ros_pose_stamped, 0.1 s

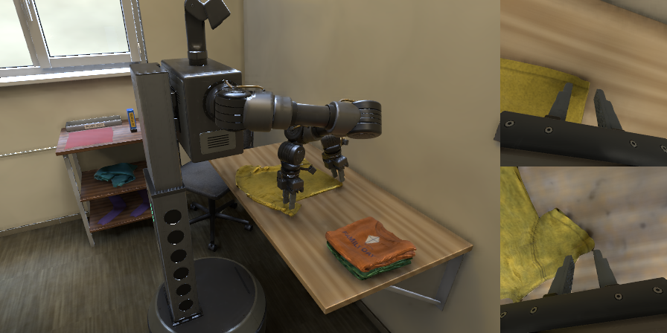R 300 -203 55, 0 0 -100, 3 -100 0, 32. L 607 -110 49, 34 0 -94, 4 -100 2, 36. Base. Camera -239 -1057 723, 36 81 -45, 91 -41 -1
right_pose: {position: {x: 0.3002, y: -0.2027, z: 0.0547}, orientation: {x: -1.000, y: -0.017, z: -0.001, w: 0.000}}
right_gripper: {position: 0.0315}
left_pose: {position: {x: 0.6067, y: -0.1104, z: 0.0493}, orientation: {x: 0.985, y: 0.021, z: 0.173, w: 0.005}}
left_gripper: {position: 0.0356}
base: {forward: 0.0000, left: 0.0000, turn_left: 0.000}

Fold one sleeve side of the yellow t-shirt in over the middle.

right_pose: {position: {x: 0.3003, y: -0.2028, z: 0.0535}, orientation: {x: -1.000, y: -0.017, z: -0.001, w: 0.000}}
left_pose: {position: {x: 0.6068, y: -0.1102, z: 0.0488}, orientation: {x: 0.984, y: 0.021, z: 0.174, w: 0.005}}
